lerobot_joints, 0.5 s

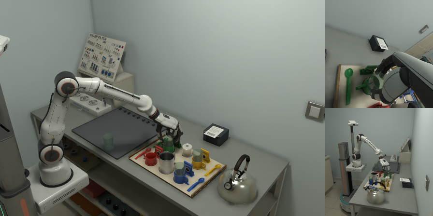R joints 26 15 107 -30 26 25, 625 -296 91, 0 -3 -100, 77 -64 2, 52, tips 21 28 177, 34 101 178, 9 101 178, -14 60 80, -31 60 72. Torso joints 459. Base. Camera -514 -1250 1113, 66 58 -48, 66 -75 -1
{"j1.pos": 26.3, "j2.pos": 14.7, "j3.pos": 106.8, "j4.pos": -30.4, "j5.pos": 26.5, "j6.pos": 25.1, "grip.pos": 38, "thumb_x.pos": 21.2, "thumb_y.pos": 27.6, "thumb_z.pos": 176.8, "index_x.pos": 33.7, "index_y.pos": 100.8, "index_z.pos": 177.9, "middle_x.pos": 8.8, "middle_y.pos": 101.1, "middle_z.pos": 178.4, "ring_x.pos": -14.0, "ring_y.pos": 59.8, "ring_z.pos": 79.7, "little_x.pos": -31.3, "little_y.pos": 59.6, "little_z.pos": 72.0, "t1.pos": 458.6, "forward.pos": 0.0, "left.pos": 0.0, "turn_left.pos": 0.0}

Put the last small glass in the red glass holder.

{"j1.pos": 26.3, "j2.pos": 14.7, "j3.pos": 106.8, "j4.pos": -30.4, "j5.pos": 26.4, "j6.pos": 25.2, "grip.pos": 53, "thumb_x.pos": 21.2, "thumb_y.pos": 18.7, "thumb_z.pos": 176.8, "index_x.pos": 33.8, "index_y.pos": 113.1, "index_z.pos": 178.0, "middle_x.pos": 8.8, "middle_y.pos": 113.3, "middle_z.pos": 177.5, "ring_x.pos": -13.9, "ring_y.pos": 58.0, "ring_z.pos": 87.8, "little_x.pos": -30.5, "little_y.pos": 56.9, "little_z.pos": 78.5, "t1.pos": 458.7, "forward.pos": 0.0, "left.pos": -0.2, "turn_left.pos": 0.0}
